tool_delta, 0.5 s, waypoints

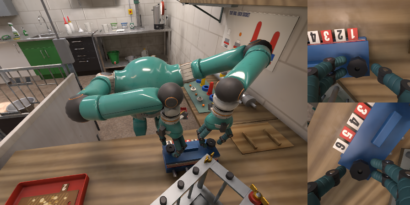R 39 450 321, 2 100 0, 69 -1 -73, 42, tips 0 -31 146, 12 28 147, -12 29 147. L 201 451 339, 0 100 1, 100 0 0, 42, tips 0 30 145, 12 -29 147, -12 -29 147. Base. Camera 552, -3 60 80, 100 5 0

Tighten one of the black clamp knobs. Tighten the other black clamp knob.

R499500500500500444470t500508499i500492499m500493499 L501500500500500445471t500485500i500511500m500514500 B500500500
